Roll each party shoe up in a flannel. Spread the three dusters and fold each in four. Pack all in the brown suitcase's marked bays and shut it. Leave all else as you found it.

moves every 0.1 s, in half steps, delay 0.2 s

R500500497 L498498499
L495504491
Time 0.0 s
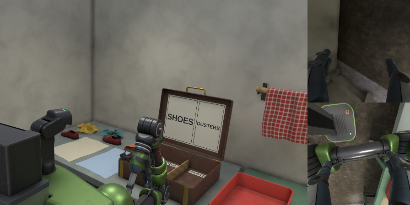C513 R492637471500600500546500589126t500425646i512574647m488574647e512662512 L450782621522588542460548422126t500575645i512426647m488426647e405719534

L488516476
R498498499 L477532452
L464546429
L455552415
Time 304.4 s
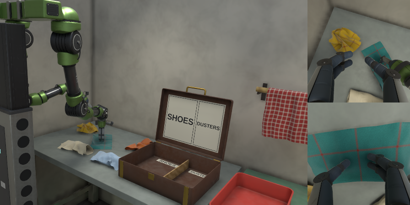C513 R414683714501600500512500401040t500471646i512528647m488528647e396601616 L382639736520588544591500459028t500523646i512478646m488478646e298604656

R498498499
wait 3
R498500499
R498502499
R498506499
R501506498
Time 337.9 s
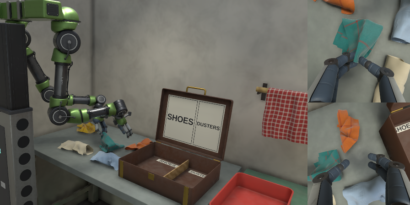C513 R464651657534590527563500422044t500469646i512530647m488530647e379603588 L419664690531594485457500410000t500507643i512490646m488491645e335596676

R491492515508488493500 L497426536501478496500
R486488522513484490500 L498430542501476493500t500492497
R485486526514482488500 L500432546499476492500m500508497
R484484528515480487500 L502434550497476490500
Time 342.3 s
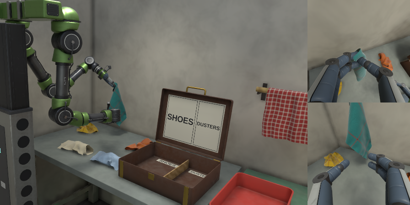C513 R431633699505527596600500495044t500469646i512530647m488530647e383603587 L430588745563570534548500412000t500505643i512492646m488496644e333593690

hold
hold
hold
hold
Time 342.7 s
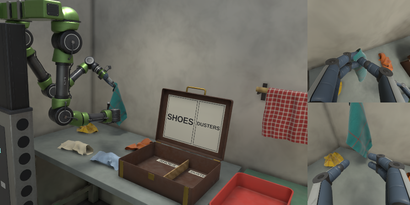C513 R431633699505527596600500495044t500469646i512530647m488530647e383603587 L430588745563570534548500412000t500505643i512492646m488496644e333593690

hold
hold
hold
hold
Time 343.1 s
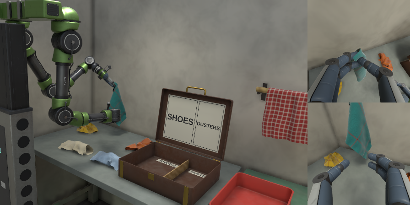C513 R431633699505527596600500495044t500469646i512530647m488530647e383603587 L430588745563570534548500412000t500505643i512492646m488496644e333593690

hold
hold
hold
hold
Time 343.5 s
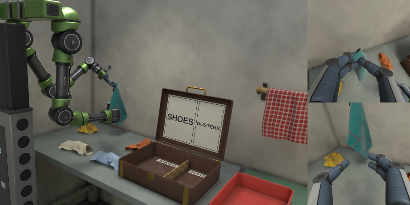C513 R431633699505527596600500495044t500469646i512530647m488530647e383603587 L430588745563570534548500412000t500505643i512492646m488496644e333593690

hold
hold
hold
hold
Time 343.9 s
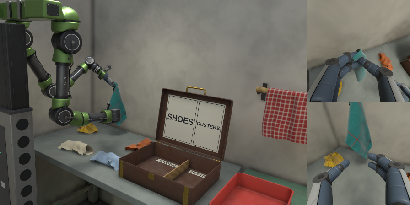C513 R431633699505527596600500495044t500469646i512530647m488530647e383603587 L430588745563570534548500412000t500505643i512492646m488496644e333593690

hold
hold
hold
hold
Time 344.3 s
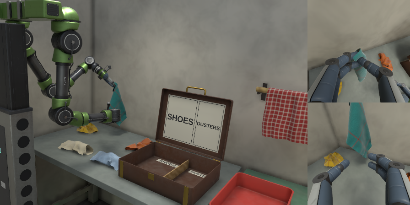C513 R431633699505527596600500495044t500469646i512530647m488530647e383603587 L430588745563570534548500412000t500505643i512492646m488496644e333593690

hold
hold
hold
hold
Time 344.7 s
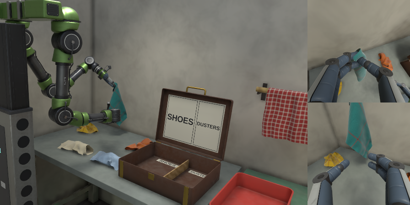C513 R431633699505527596600500495044t500469646i512530647m488530647e383603587 L430588745563570534548500412000t500505643i512492646m488496644e333593690

hold
hold
hold
hold
hold
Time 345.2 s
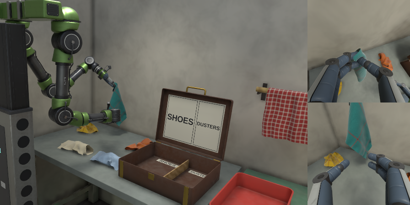C513 R431633699505527596600500495044t500469646i512530647m488530647e383603587 L430588745563570534548500412000t500505643i512492646m488496644e333593690

hold
R498500499 L496494495500494500500
R497502500500498500500 L496490492500486500500
R497504500 L494486488500478500500
R497504500501498498500 L492484484500470500500
R498504499503498500500 L491480483501466498500
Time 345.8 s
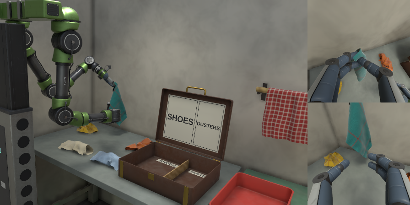C513 R431633699504527596600500495044t500469646i512530647m488530647e383603587 L430587745562570536551500414000t500505643i512492646m488496644e333593689

R497504500503496500500 L492478481501464498500
R497504500 L491480483500464500500
R497506500 L492480484500464500500
R497506500500498500500 L492480484500464500500
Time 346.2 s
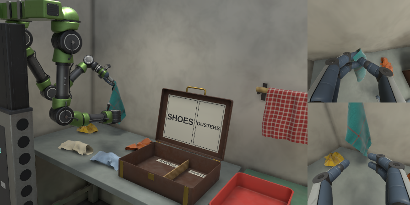C513 R431634699503526597600500497044t500469646i512530647m488530647e384603588 L429584743554570547566500425000t500505643i512492646m488496644e332595684

R497506500 L492478484501464498500
R497506500503496500500 L491478483501464498500
R496506499 L491478483500464500500
R496506499 L492480484500464500500
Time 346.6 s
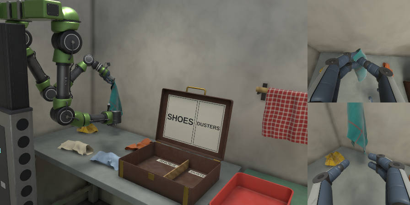C513 R431635700501526597600500498044t500469646i512530647m488530647e385604589 L427581740542570558581500441000t500505643i512492646m488496644e333596680

R497504500500498500500 L492480484500464500500
R497504500500498500500 L492480484500464500500
R497504500501496498500 L492478484500464500500
R497506500 L492478484500464500500
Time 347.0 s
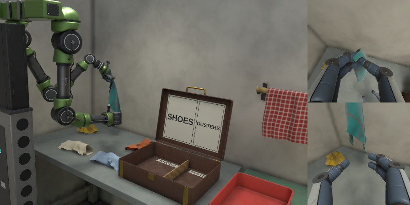C513 R430637700500524597600500500044t500469646i512530647m488530647e385604589 L426578738529570565592500460000t500505643i512492646m488496644e336595677

R497506500 L492480484500466500500
R497506500502498501500 L492480484502466501500
R497504500 L492480484502464501500
R497504500502496501500 L492480484500464500500
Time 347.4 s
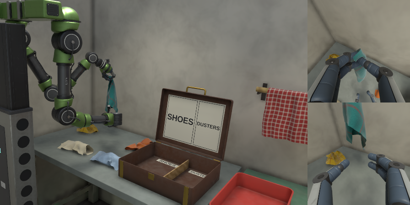C513 R430638700498524597600499502044t500469646i512530647m488530647e386604590 L425575736514570570598500480000t500505643i512492646m488496644e340594675

R496506499 L492478484501464498500
R496506499501496498500 L491478485501464498500
R496506499 L491478485500464500500
R497506500501498498500 L491480485500464500500
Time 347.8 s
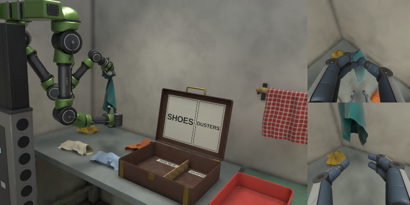C513 R430639700497523597600500503044t500469646i512530647m488530647e387604591 L423571733499570572600500501000t500505643i512492646m488496644e346591673

R497506500 L493480487500466500500
R496504502502498501500 L494484488500470500500
L495486491500476500500
R497500500
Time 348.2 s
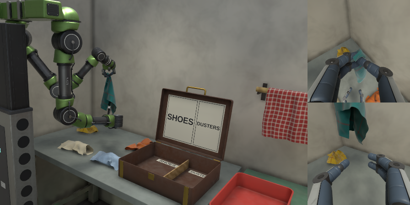C513 R430640700496523597600500505044t500469646i512530647m488530647e388604591 L422568731484570570597500523000t500505643i512492646m488496644e352588672

L495494496
hold
hold
hold
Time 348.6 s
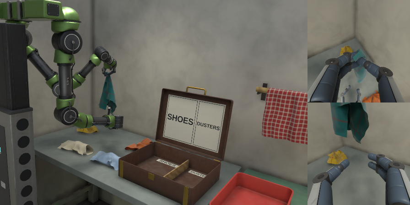C513 R430640701495522597600500505044t500469646i512530647m488530647e388604592 L422566730476570568594500533000t500505643i512492646m488496644e356585671

hold
hold
hold
hold
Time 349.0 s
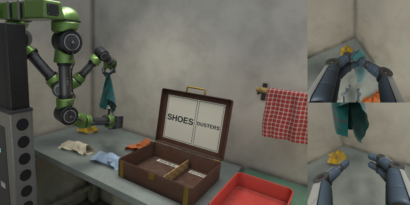C513 R430640701495522597600500505044t500469646i512530647m488530647e388604592 L421566730477570568594500533000t500505643i512492646m488496644e356585671

hold
hold
hold
hold
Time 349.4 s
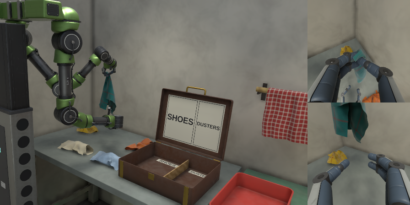C513 R430640701495522597600500505044t500469646i512530647m488530647e388604592 L421566730477570568594500533000t500505643i512492646m488496644e356585671

hold
hold
hold
hold
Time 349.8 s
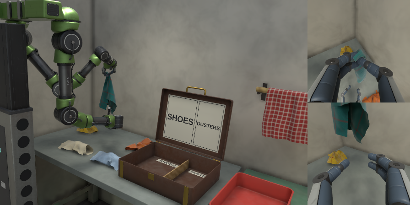C513 R430640701495522597600500505044t500469646i512530647m488530647e388604592 L421566730477570568594500533000t500505643i512492646m488496644e356585671

hold
hold
hold
hold
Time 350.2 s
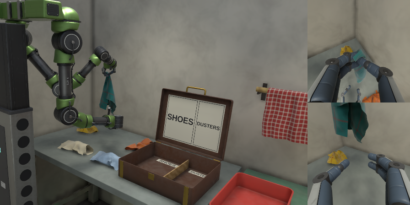C513 R430640701495522597600500505044t500469646i512530647m488530647e388604592 L421566730477570568594500533000t500505643i512492646m488496644e356585671

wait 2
R501498508501494498500
R505496519503490500500
R513492535506482499500
R517490546507476501500
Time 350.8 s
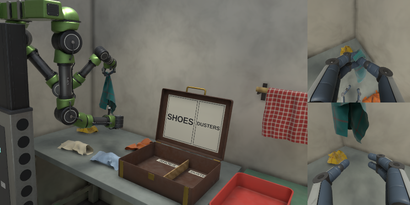C513 R430640701493522597600500507044t500469646i512530647m488530647e389604592 L421566729477570568594500533000t500505643i512492646m488496644e356585671

R521490554509472502500
R523490556509472502500
R520490556507474501500
R514488557507476501500
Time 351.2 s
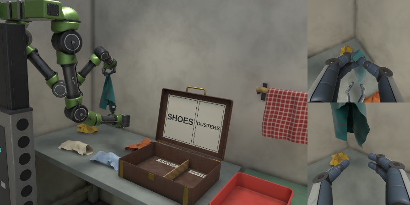C513 R433639709480517596598500521044t500469646i512530647m488530647e399603602 L422566730477570568594500533000t500505643i512492646m488496644e356585671

R506490558504478501500
R500494558504482501500
R490500558
R483502555500494500500
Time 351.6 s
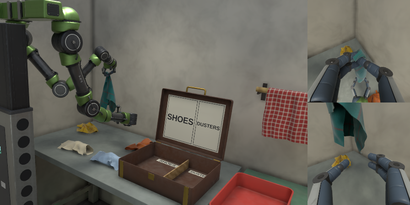C513 R435638719466513593594500535044t500469646i512530647m488530647e412599615 L422566730477570568594500533000t500505643i512492646m488496644e356585671

R482502547
R483502535
R488502519 L496498499
hold
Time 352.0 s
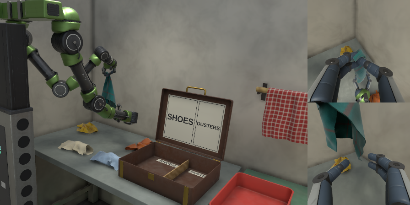C513 R433638728462512592592500538044t500469646i512530647m488530647e418594625 L421566730477570568594500533000t500505643i512492646m488496644e356585671

R496498502
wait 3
R496498505t500503500i500497500m500497500
R494500508t500504499i500497499m500497499
R492500517t500503500i500497500m500498500
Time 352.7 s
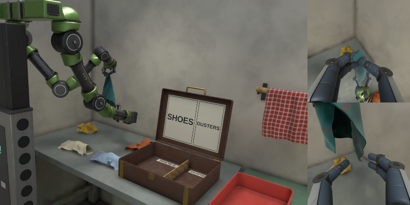C513 R432639730462512592592500538044t500469646i512530647m488530647e419593627 L421566730477570568594500533000t500505643i512492646m488496644e356585671

R488502521t500505499i500496499m500496499
R486500527t500500501i500499500m500499500
R485502529t500499500
R486500527500502500500m500501500
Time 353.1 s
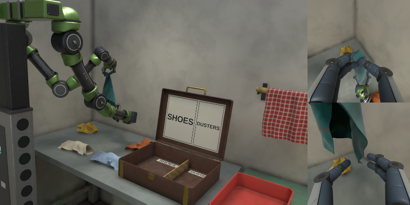C513 R432639733462512592592500538037t500473645i512527646m488527646e420592629 L421566730477570568594500533000t500505643i512492646m488496644e356585671

R488500526t500499500
R488500521
R491500518
hold
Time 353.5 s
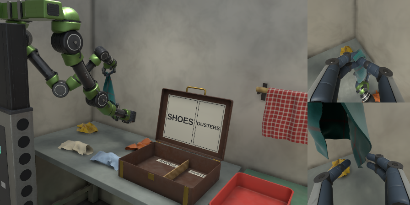C513 R430640738463512592593500537037t500472645i512526646m488526646e421590633 L421566730477570568594500533000t500505643i512492646m488496644e356585671

hold
hold
R496496499
hold
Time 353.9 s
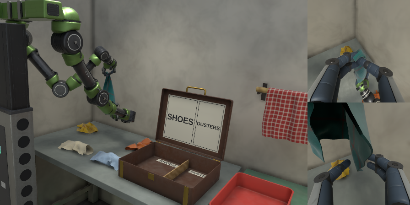C513 R429640740463512592593500537038t500472646i512526646m488527646e422588636 L421566730477570568594500533000t500505643i512492646m488496644e356585671

hold
Rt500504500i500496500m500497500
Rt500505500m500496500
Rt500505500i500496500
Rt500505500i500496500m500496500
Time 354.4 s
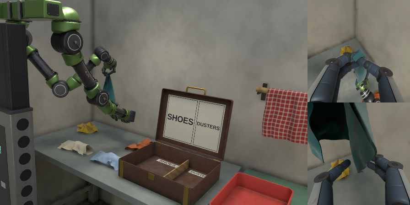C513 R429640740463512592593500537037t500472646i512526646m488526646e421588636 L421566730477570568594500533000t500505643i512492646m488496644e356585671

Rt500505500i500496500m500496500
Rt500505500i500496500m500496500
Rt500505500i500496500m500496500
Rt500505500i500496500m500496500
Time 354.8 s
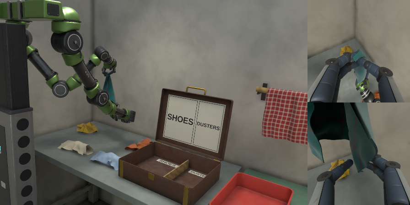C513 R429640740463512592593500537026t500479646i512521646m488522646e421588636 L421566730477570568594500533000t500505643i512492646m488496644e356585671

Rt500505500i500496500m500496500
Rt500505500i500496500m500496500
Rt500505500i500496500m500496500
Rt500505500i500496500m500496500
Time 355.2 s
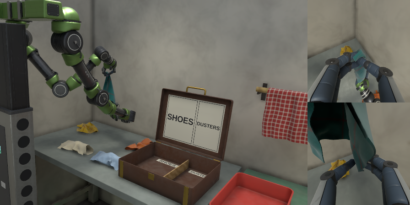C513 R429640740463512592593500537015t500484646i512517646m488517646e421588636 L421566730477570568594500533000t500505643i512492646m488496644e356585671

Rt500505500i500496500m500496500
Rt500505500i500496500m500496500
Rt500505500i500496500m500496500
Rt500505500i500496500m500496500
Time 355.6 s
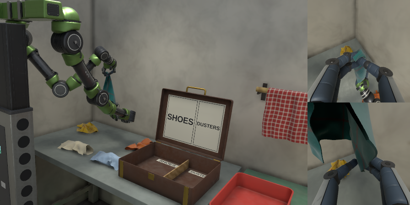C513 R429640740463512592593500537005t500490646i512512646m488513646e421588636 L421566730477570568594500533000t500505643i512492646m488496644e356585671

Rt500505500i500495500m500496500
Rt500505500i500495500m500496500
Ri500494500m500495500
Rt500502499i500493499m500494500
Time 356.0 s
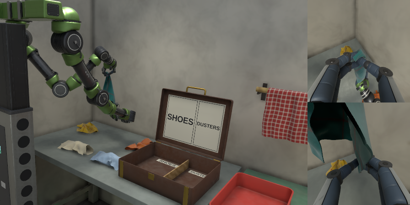C513 R429640740463512592593500537000t500495646i512509647m488509647e421588636 L421566730477570568594500533000t500505643i512492646m488496644e356585671

Ri500492498m500493499
Ri500492498m500492499
Rt500508497i500495498m500496498
Rt500513494i500492496m500493496
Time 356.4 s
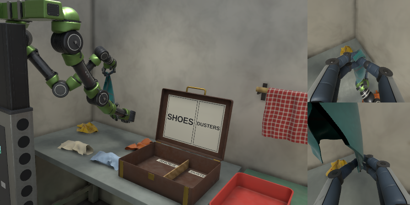C513 R429640740463512592593500537000t500494647i512507648m488507648e421588636 L421566730477570568594500533000t500505643i512492646m488496644e356585671

Rt500518491i500488494m500489494
Rt500518491i500487494
Ri500487494
hold
hold
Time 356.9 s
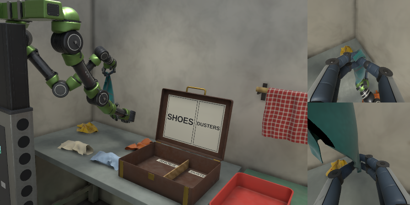C513 R429640740463512592593500537000t500496646i512506648m488506647e421588636 L421566730477570568594500533000t500505643i512492646m488496644e356585671

hold
hold
hold
hold
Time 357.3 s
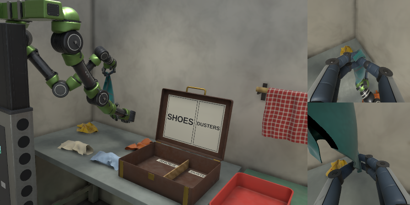C513 R429640740463512592593500537000t500496646i512506648m488506647e421588636 L421566730477570568594500533000t500505643i512492646m488496644e356585671

hold
hold
hold
hold
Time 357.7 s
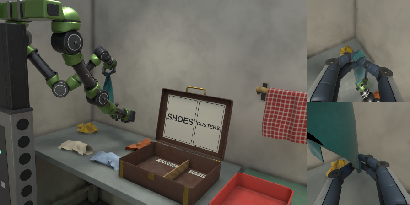C513 R429640740463512592593500537000t500496646i512506648m488506647e421588636 L421566730477570568594500533000t500505643i512492646m488496644e356585671

hold
R502494494501500498500 L491500505500504500500
R509488489501502496500 L484502511500510500500
R512486484501504493500 L478504516502514501500
R513484483499506492500 L475506516503516500500
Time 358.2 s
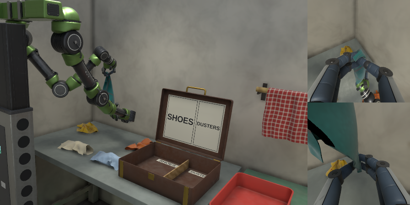C513 R429639740463512592593499537000t500496646i512506648m488506647e421589635 L421566730477570568595500532000t500505643i512492646m488496644e355586671

R515480481500508490500 L473506519503516500500
R516480482501508488500 L473508519500518500500
R517478481501508488500 L471510521500520500500
R519476479501508486500 L471510521500520500500
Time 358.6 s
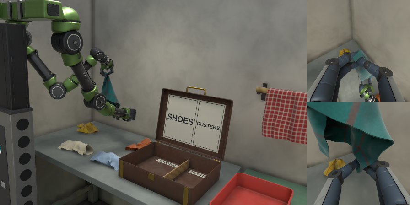C513 R432637737467514593594495534000t500496646i512506648m488506647e418592630 L417568733484569571597500523000t500505643i512492646m488496644e350589672

R519474479501508486500 L470512522503522500500
R519474479499508484500 L470512522503522500500
R519470479501510483500 L467516523503524500500
R519470479501510483500 L467516523503524500500
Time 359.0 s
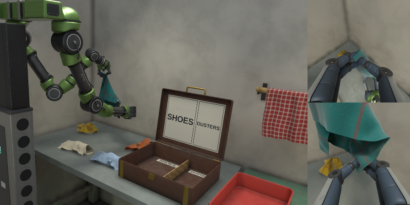C513 R436633734473516595595487529000t500496646i512506648m488506647e415596623 L413570737493569572599500510000t500505643i512492646m488496644e344592674

R517468481502510481500 L467518523503524500500
R516468482500508480500 L470520522503524500500
R513466483500510477500 L470522522503526500500
R512464484500510477500 L470522522503528500500
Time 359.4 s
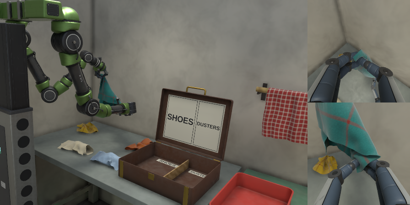C513 R440628731480519596594477524000t500496646i512506648m488506647e411598618 L408573741503567574600500496000t500505643i512492646m488496644e335596674

R509462485498510476500 L470522520503528500500
R508460486498510476500 L469524517503528500500
R507458488498510473500 L469526517503528500500
R507456488499510472500 L471528518503528500500
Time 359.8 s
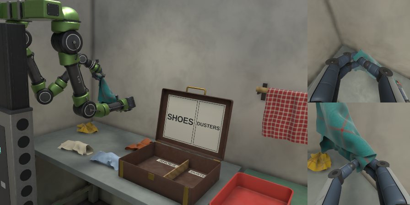C513 R443622728488522597591464519000t500496646i512506648m488506647e408600613 L404577745515566573598500479000t500505643i512492646m488496644e326599674

R506454489498510470500 L471532518504528498500
R504452488496510469500 L471534518504526498500
R504450488496510466500 L472536516504526498500
R504448488496508466500 L472540516504528498500
